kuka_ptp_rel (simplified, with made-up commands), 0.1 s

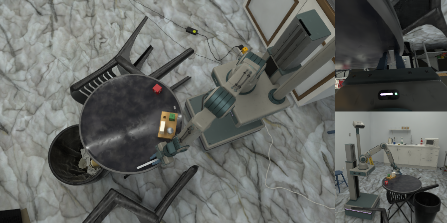R joints -31 54 -7 106 32 -22 -8, 648 217 725, 68 4 -74, -5 100 0, 22. Torso joints 463. Base. Camera 647 394 2058, -12 -29 -95, -93 36 1

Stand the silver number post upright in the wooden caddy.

PTP_REL {A1 -0.03, A2 -0.16, A3 -0.03, A4 0.09, A5 0.02, A6 0.06, A7 -0.01}
GRIP(0.3)
